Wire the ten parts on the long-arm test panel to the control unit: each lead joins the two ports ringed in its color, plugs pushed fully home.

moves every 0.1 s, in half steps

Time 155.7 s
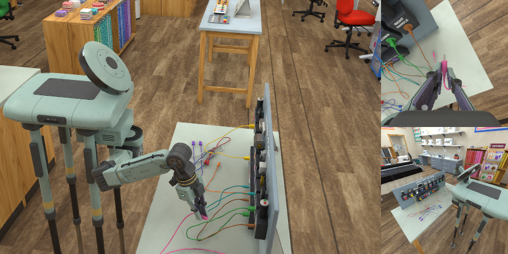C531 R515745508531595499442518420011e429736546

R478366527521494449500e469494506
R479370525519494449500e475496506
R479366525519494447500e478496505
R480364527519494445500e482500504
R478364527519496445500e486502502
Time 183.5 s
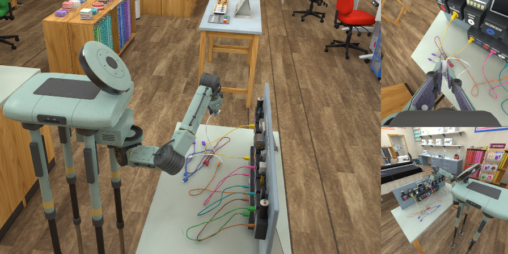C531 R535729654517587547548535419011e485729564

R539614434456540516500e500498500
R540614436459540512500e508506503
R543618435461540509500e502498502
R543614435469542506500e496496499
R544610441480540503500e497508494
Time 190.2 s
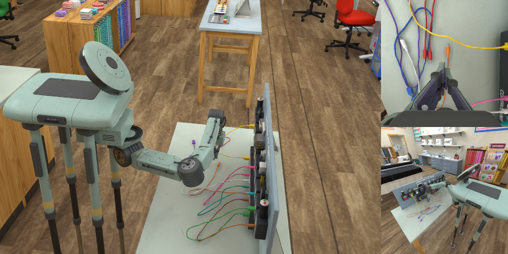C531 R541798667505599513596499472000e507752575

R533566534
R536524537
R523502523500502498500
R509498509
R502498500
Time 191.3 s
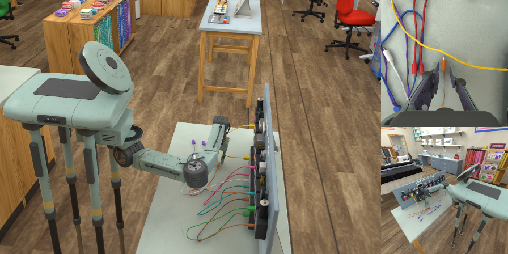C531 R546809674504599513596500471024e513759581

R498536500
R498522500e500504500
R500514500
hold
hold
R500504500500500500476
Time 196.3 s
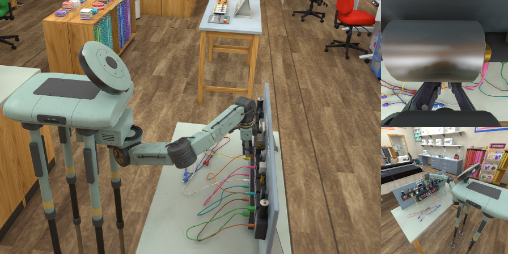C531 R573764630515599498487500401011e498730575

R516502498500500498500
R518502498
R522502497
R524502497
R524502497
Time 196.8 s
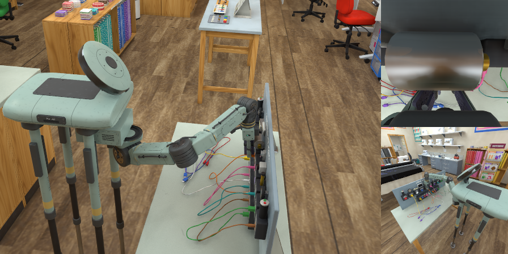C531 R575764630514599498488500401011e499730576

R526502496
R504504499500500500500
R504504499500502498500
hold
hold
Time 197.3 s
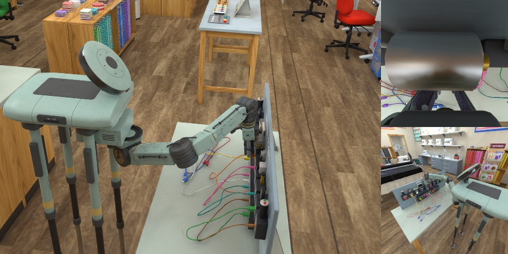C531 R575764630514599498488499401011e500730576

hold
hold
R504502499
R502502500499500496500
R500502500
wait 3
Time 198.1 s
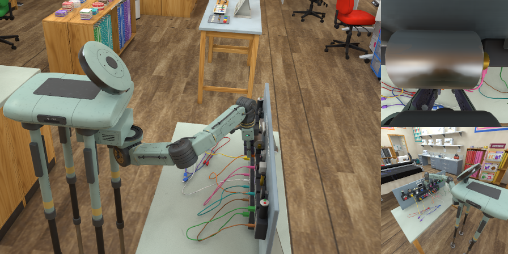C531 R575764630516599497488499401011e499730576

R500502500500500500513
hold
hold
hold
hold
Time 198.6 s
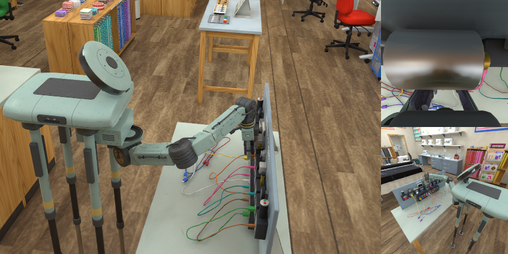C531 R575765630516599497488499401024e499730576

hold
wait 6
R466492505
R429486512e464486473
R400482524500498500500e455480468
R384484540500490502500e458482472
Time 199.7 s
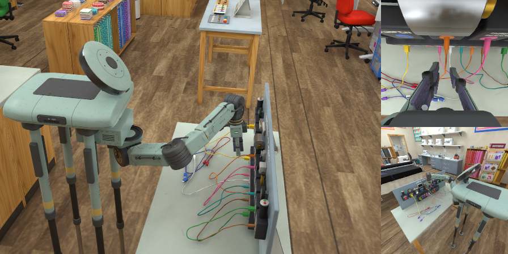C531 R562762632516599498488499401024e493728571

R383492561501458504500e475500477
R393502575501426504500e503522490
R406512592501408504500e529532506
R415518603499402506500e550534523
R426524609499400506500e565534543
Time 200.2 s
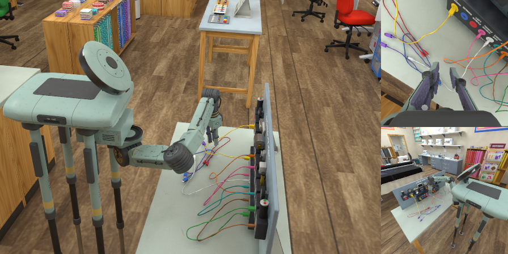C531 R533764656512599507557499418024e495732570

R433530612499400504500e573536559
R440538607498402502500e572536569
R442550605498402502500e571542577
R449572596498410502500e565552574
R457592581498422502500e556560565
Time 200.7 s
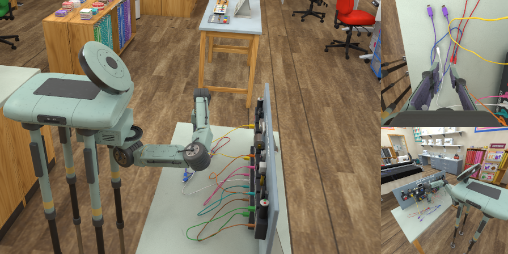C531 R520776681502599511599499483024e513742588

R469606555500452502500e538564539
R482612531e520556515
R492596513
R497570505
R500536500
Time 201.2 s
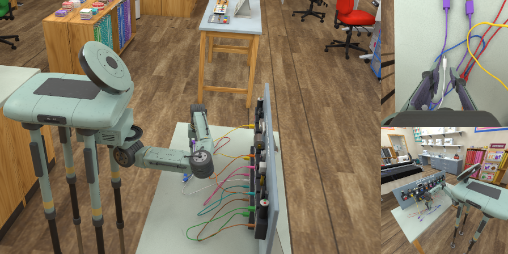C531 R515802689499599511600501504024e519756594

R502512498
hold
hold
R504522499
R506544497500500498500
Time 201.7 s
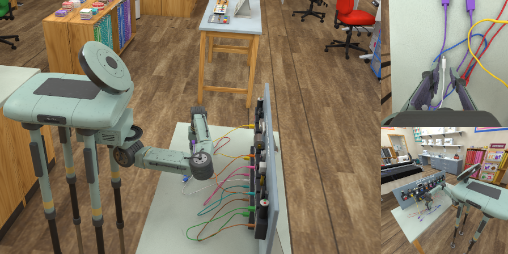C531 R516806689499599511600500504024e519758593

R504548497
R502538500
R500524500
R500514500
R500506500
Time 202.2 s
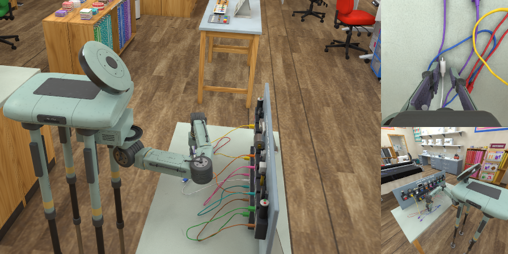C531 R516812689500599511600500504024e519762592

R500506500498500500476
hold
hold
hold
hold
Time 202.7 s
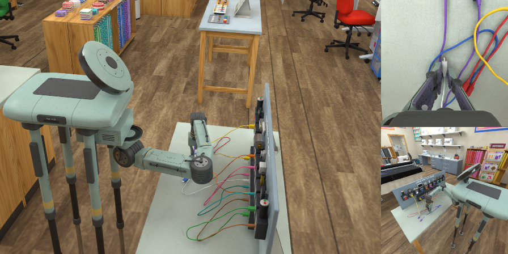C531 R516813689499599510600500504012e519762593

hold
hold
hold
hold
hold
R502472500e498476502
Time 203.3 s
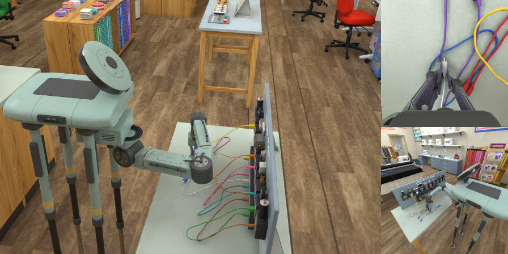C531 R516812689499599510600500504011e519762593

R504436499500504500500e496458503
R504396499500514500500e495440505
R504376499500530500500e493432507
R516364496500556500500e485414506
R533368491500578500500e474404504
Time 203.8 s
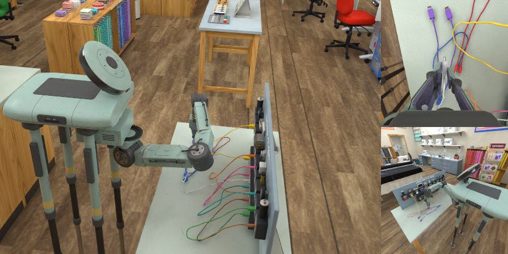C531 R518783688503599510597500474011e517746594

R558380484500588500500e468408500
R582398478500590500500e470424502
R607426473502590500500e475440506
R625454468500590498500e481454509
R634474465500590498500
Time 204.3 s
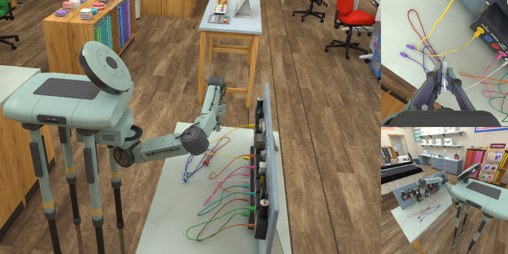C531 R544762681509599505547500412011e511728596

R635488469500590498500e515500534
R631502472500586498500e524514541
R622514477499574496500e522512545
R597518483499548496500e517508538
R565516489499522496500
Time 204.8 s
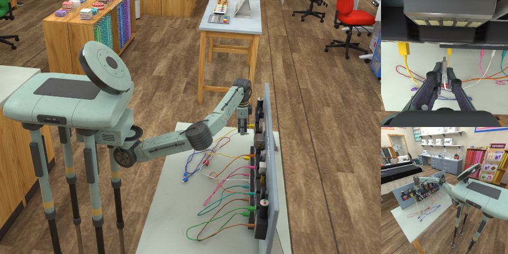C531 R574763676511599499488500401011e515729606

R534512495
R512506498
hold
hold
hold
R504502499500500502500
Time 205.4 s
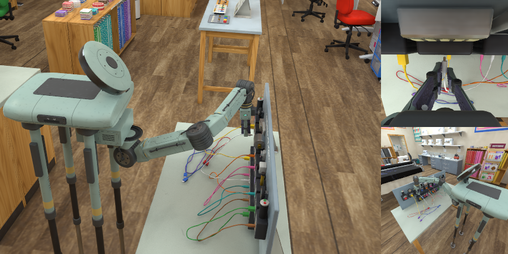C531 R577764675512599499487500401011e516730608

R508504499
R512504498498498502500
R512500498
R512500498500500500500
R510500499
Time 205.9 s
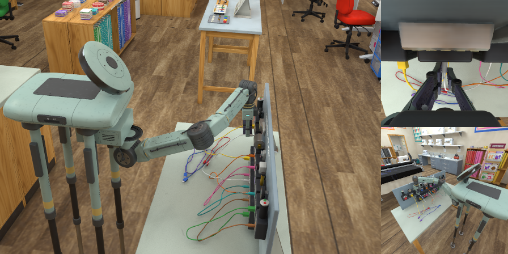C531 R579764675510599498488499401011e517730610

R512500498
R516502498
R516502498
R518502498
R520502497
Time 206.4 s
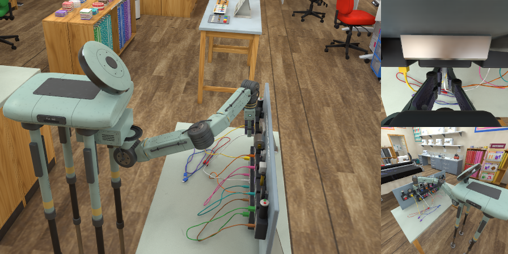C531 R581764674510600498487500401011e518731612

R520502497
R526502496
R528502496
R530504496
R502504500500500500500
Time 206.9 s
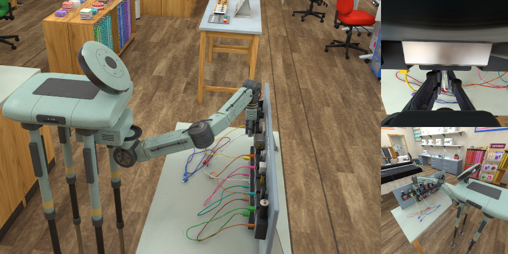C531 R582764674507600498489499401011e518732614

hold
hold
hold
hold
hold
R502504500
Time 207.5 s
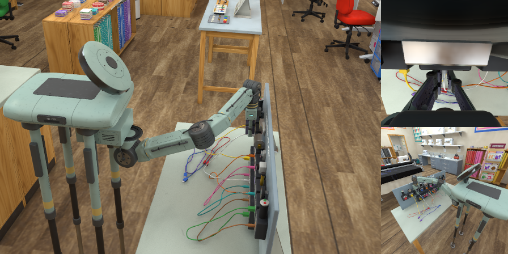C531 R582764674507600498489499401011e518732613

R500504500
hold
hold
R498502500500500500513
hold
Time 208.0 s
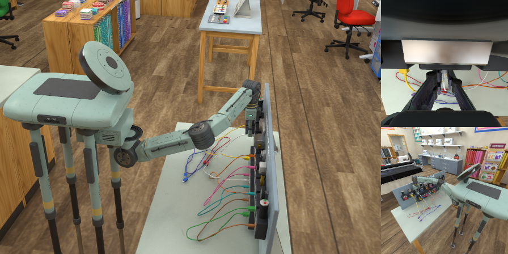C531 R582764674508600498488499401012e518732613

R500502500
hold
hold
hold
R470492504500500500505
R439484513500498500500e486482472
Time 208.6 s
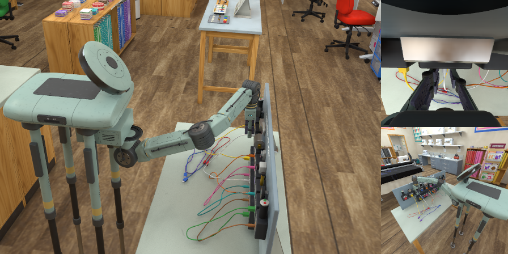C531 R579764675508600498488499401025e518731611

R413480528500480500500e484480472
R401488546500456500500e489490477
R405500560500432500500e499504492
R413508571502416498500e509516507
R422516580502410500500e517524522
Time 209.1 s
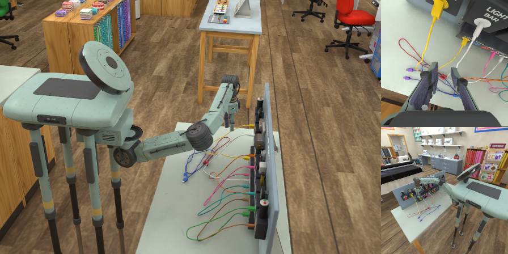C531 R556762687510599502533499406029e516730607

R431522582502408500500e521528533
R435530586502406500500e524534543
R439536587504408499500e525538549
R443544585504408499500e526544553
R446554578504408499500e524550553
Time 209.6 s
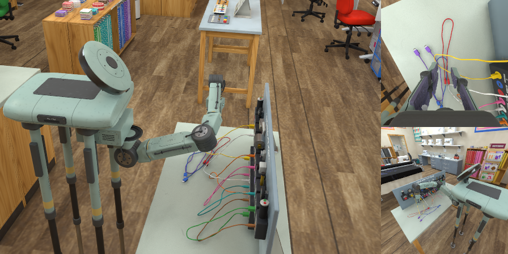C531 R539770710505599511593499462029e522739619

R453570569504408501500e521558548
R461584556502416502500e518562540
R475598538502444500500e515566520
R483604523502474500500e511560507
R491590509e507550493
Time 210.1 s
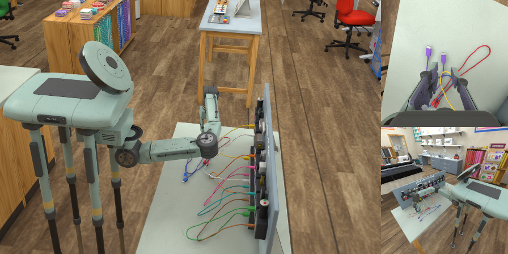C531 R530794723497599513598500522029e527755627

R498564502e503532495
R502534500
hold
hold
hold
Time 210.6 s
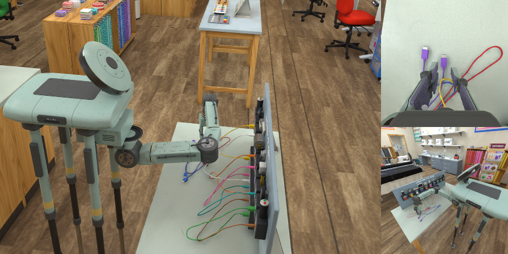C531 R530802723497599514598500522029e527760626

R498522500496502499500
R496544501492504497500
R496550501492504499500
R500538498
R500524498
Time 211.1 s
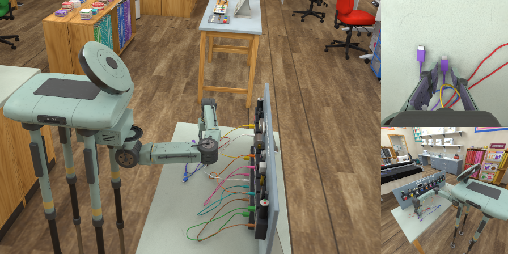C531 R529811723498600509598500520029e527763628

R500512500
hold
R500504502500500500471
hold
hold
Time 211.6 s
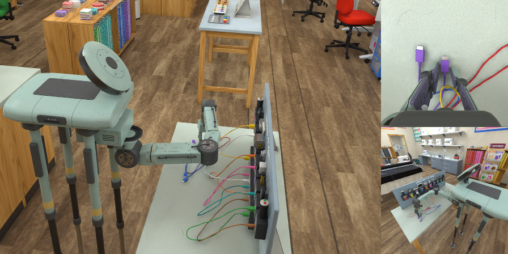C531 R529813723498600509598501520028e527764628

hold
R502502500
hold
hold
hold
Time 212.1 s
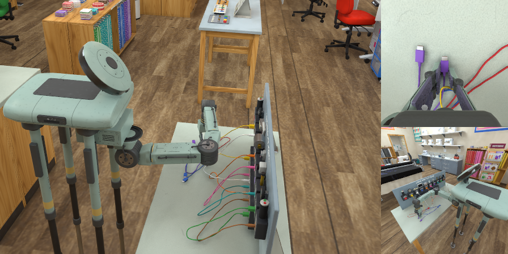C531 R529813723498600509598501520016e527764628

R502468500502502498500e498476500
R502432500e498460498
R498392498500508500500e495442505
R495374497500512500500e491432511
R491368491500516500500e487428508
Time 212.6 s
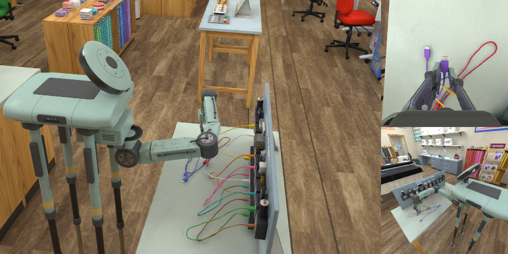C531 R529793723499600510599500514016e526753629

R490366487502518500500e484428502
R488366486506520499500e481430495
R485366482510520497500e480434487
R483366480519518491500e478440471
R483364480529518488500e478450455
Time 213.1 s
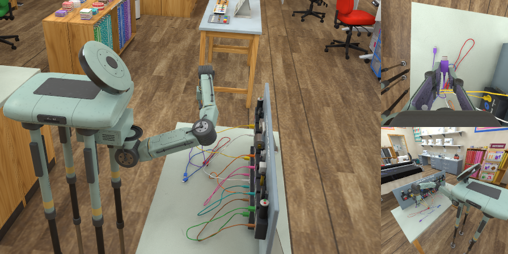C531 R525757718505598518600496497016e521735625

R483368482538520485500e476458443
R485370482544520484500e475466439
R485366482548518481500e475472439
R485366482548516483500e478480444
R485368482548516485500e479484452
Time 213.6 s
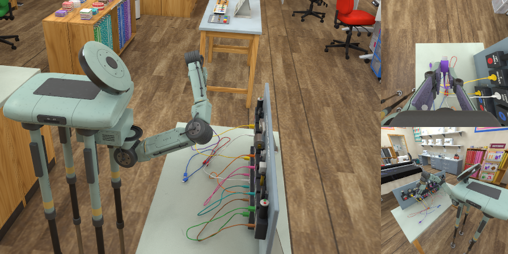C531 R521721713525582552596486476016e515726610

R486366484550516485500e492500471
R485364482553514487500e500508486
R485364482553512489500
R487366482553512489500
R485364482555512488500
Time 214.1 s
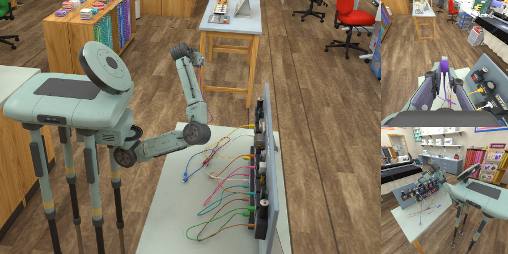C531 R516685708541546579590491458016e512724605

R485366482555510490500
R485364480553508493500e491488491
R484364474552506493500e489484493
R483368464550504495500e487484496
R483388438540504500500e488490486
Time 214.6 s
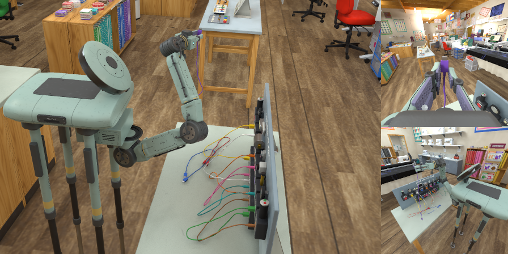C531 R512649701548504588587508452016e509720603

R484414411531502504500e488498473
R486458387521502509500e492518455
R488498372516502514500e496536442
R490524370510502517500e495544438
R492536372505500520500e489544433
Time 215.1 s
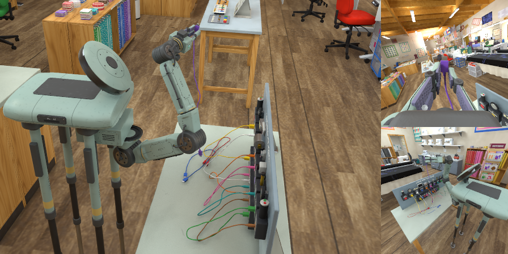C531 R507640672550491586585525453016e507726591

R492542374501500522500e476540427
R490544372497502525500
R490542372495504525500
R490542370495504525500
R492544372493502525500
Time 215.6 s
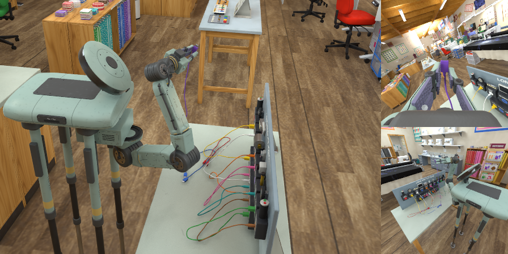C531 R504651638553502585577542451016e500735574

R494548374492504527500e435522426
R499552389487504526500e409524412
R504562400485506526500e399526415
R514578413482506529500e405528430
R526594428478506529500e405526441
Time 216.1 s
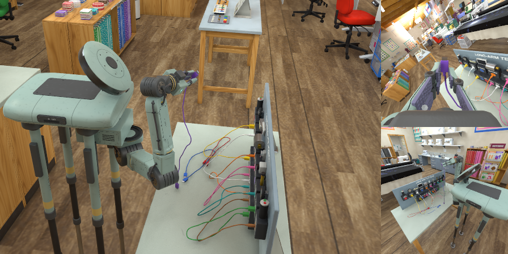C531 R505667609553524581563553443016e479742554

R536610442472508532500e402522449
R541620458468510535500e414514464
R546628467467512537500e424504474
R549626473465514535500e431494483
R549628475463516536500e434480491
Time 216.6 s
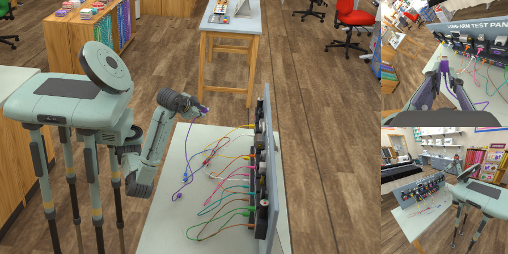C531 R516699597546561565540551424016e457745545

R549628475462516534500e435468497
R547624475464516531500e458470502
R547622475464518529500e469462508
R549626475461518528500e486460512
R547622475461518526500e506470511
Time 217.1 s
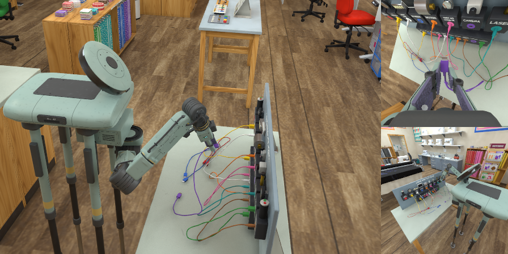C531 R529733591531589533515530406016e446737545

R549624475461520524500e524480511
R551622475465520521500e534488509
R553620476470520516500e539498507
R556620480477520511500e543510504
R560616484486516504500e542524500
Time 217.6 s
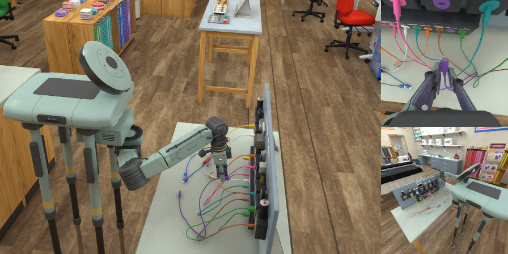C531 R541763584516599504496505400016e455736547

R565614485494514499500e544538498
R569612486498510498500e546546498
R569602488e546548500
R558580494e541540502
R544556498e533530504
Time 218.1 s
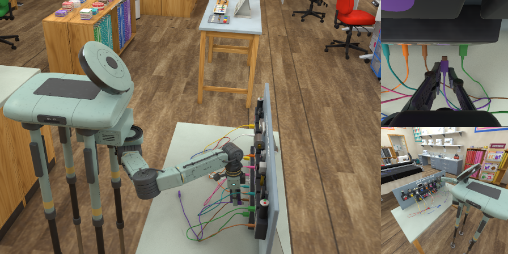C531 R558794580514599498487500401016e466746547

R526526500
R510506503
hold
hold
hold
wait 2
